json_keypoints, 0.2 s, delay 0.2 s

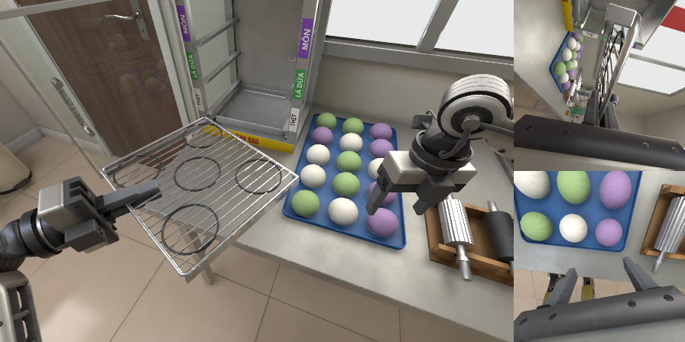R 362 -257 132, -1 0 -100, 0 -100 0, 79. L 348 167 200, 50 -86 0, 0 0 100, 5. Base. Head 0 47. Camera 120 0 490, 68 0 -73, 0 -100 0
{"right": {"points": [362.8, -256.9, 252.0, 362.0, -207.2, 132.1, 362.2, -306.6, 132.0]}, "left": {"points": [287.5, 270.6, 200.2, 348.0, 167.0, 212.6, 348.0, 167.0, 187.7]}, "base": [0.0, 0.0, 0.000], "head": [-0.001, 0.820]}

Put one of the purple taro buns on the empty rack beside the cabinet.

{"right": {"points": [362.0, -257.1, 252.2, 361.4, -207.4, 132.2, 361.6, -306.8, 132.2]}, "left": {"points": [287.2, 270.3, 200.1, 347.5, 166.6, 211.2, 347.6, 166.5, 191.2]}, "base": [80.4, 6.5, 0.142], "head": [-0.004, 0.819]}
